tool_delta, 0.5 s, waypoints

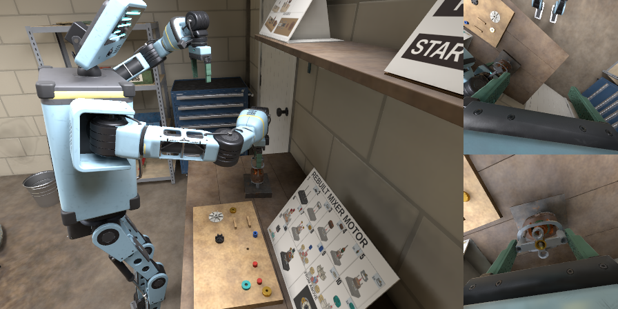R 103 573 996, 0 100 0, -1 0 100, 87. L -132 230 1106, 0 100 0, -54 0 84, 110. Base. Camera 1547, -1 48 88, 100 2 0

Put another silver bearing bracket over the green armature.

R500500505500500500486 L500500500 B500500500
